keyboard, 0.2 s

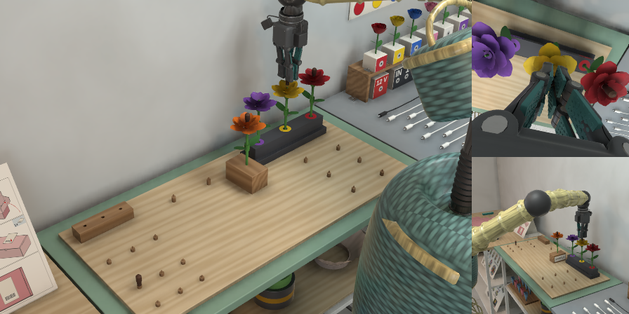R 144 879 1675, 0 100 0, 76 0 65, 6. Base. Camera 1126, 0 57 82, 100 0 0

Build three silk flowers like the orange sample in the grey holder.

> f4 x6
